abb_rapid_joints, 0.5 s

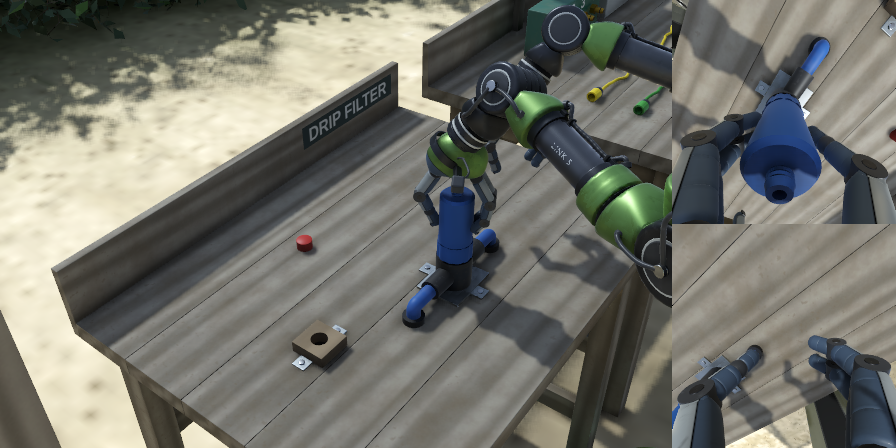R joints -22 4 99 29 -76 132, 484 -4 130, 0 0 -100, -34 -94 0, 54, tips 0 -36 146, 12 34 147, -12 35 147. L joints -13 -11 115 -31 -79 -129, 435 197 131, -1 0 -100, 78 63 -1, 46, tips 0 31 145, 12 -32 147, -12 -32 146. Torso joints 760. Camera -215 913 847, 64 -48 -60, -63 -78 -6
T_ROB_R: MoveAbsJ [-21.7,4.2,99.3,29.5,-76.2,131.7], vmax, fine, tool0;
T_ROB_R: g_MoveTo 53.7;
T_ROB_R: Set_thumb [0.0,-36.2,145.9];
T_ROB_R: Set_index [11.5,34.4,146.5];
T_ROB_R: Set_middle [-11.5,34.7,146.7];
T_ROB_L: MoveAbsJ [-12.8,-10.8,115.2,-30.8,-79.2,-129.4], vmax, fine, tool0;
T_ROB_L: g_MoveTo 46.2;
T_ROB_L: Set_thumb [0.0,31.2,144.8];
T_ROB_L: Set_index [11.5,-32.4,146.8];
T_ROB_L: Set_middle [-11.5,-32.0,146.5];
Set_torso [759.7];

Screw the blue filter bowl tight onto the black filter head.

T_ROB_R: MoveAbsJ [-21.7,4.2,99.2,29.5,-76.2,131.6], vmax, fine, tool0;
T_ROB_R: g_MoveTo 53.8;
T_ROB_R: Set_thumb [0.0,-36.1,146.0];
T_ROB_R: Set_index [11.5,34.7,146.5];
T_ROB_R: Set_middle [-11.5,34.9,146.7];
T_ROB_L: MoveAbsJ [-15.1,-6.6,111.3,-39.3,-94.9,-107.3], vmax, fine, tool0;
T_ROB_L: g_MoveTo 55.6;
T_ROB_L: Set_thumb [0.0,36.4,144.8];
T_ROB_L: Set_index [11.5,-36.4,146.9];
T_ROB_L: Set_middle [-11.5,-35.9,146.5];
